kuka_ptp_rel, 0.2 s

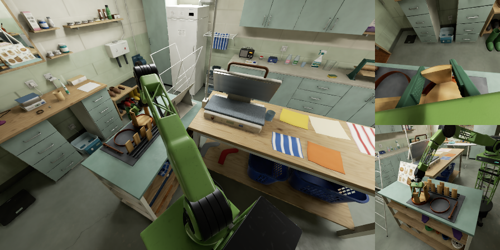R joints 15 68 76 -90 -41 48, 1140 -116 131, 59 52 -61, 66 -75 0, 56. Torso joints 887. Base. Camera 2 141 952, 54 -47 -69, -66 -75 0

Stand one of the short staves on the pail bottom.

PTP_REL {A1 0.00, A2 0.99, A3 -0.39, A4 0.72, A5 0.00, A6 -0.95}
GRIP(47.6)
